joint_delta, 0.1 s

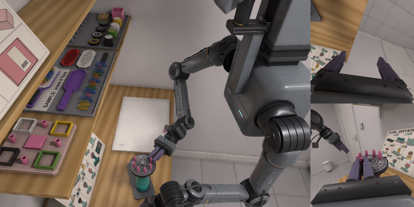R joints 40 35 -112 104 55 -5 -140, 411 23 216, 70 72 0, 72 -70 1, 13. L joints -5 0 6 120 5 -86 -10, 478 301 204, 47 6 -88, -2 100 6, 94. Torso joints 723. Base. Camera 515 698 1175, -11 -73 -67, -99 12 4

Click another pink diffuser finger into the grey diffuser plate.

R493495501483501508506487 L500500500500500500500500 B500500500
